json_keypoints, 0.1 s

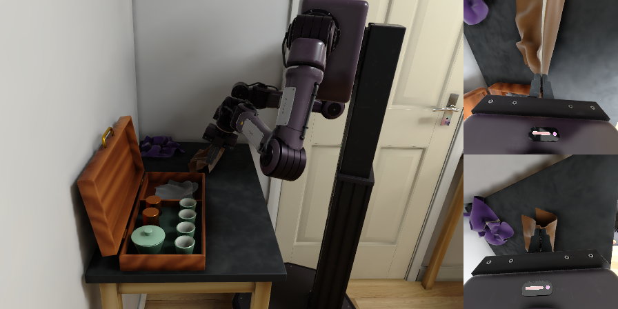R 408 -121 69, 34 6 -94, -92 -16 -35, 2. L 371 81 66, 34 6 -94, -92 -16 -34, 3. Base. Camera -9 1132 600, 25 -87 -41, -95 -30 6
{"right": {"points": [367.6, -128.5, 181.2, 418.4, -119.1, 72.3, 398.3, -122.7, 64.8]}, "left": {"points": [330.3, 73.8, 179.1, 360.4, 79.4, 62.5, 381.4, 83.1, 70.3]}, "base": [0.0, 0.0, 0.000]}

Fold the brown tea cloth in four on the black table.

{"right": {"points": [351.8, -131.1, 167.9, 405.0, -121.6, 60.3, 386.7, -124.8, 52.8]}, "left": {"points": [316.0, 71.5, 167.5, 347.8, 77.2, 51.2, 370.9, 81.3, 60.5]}, "base": [0.1, 0.0, -0.001]}
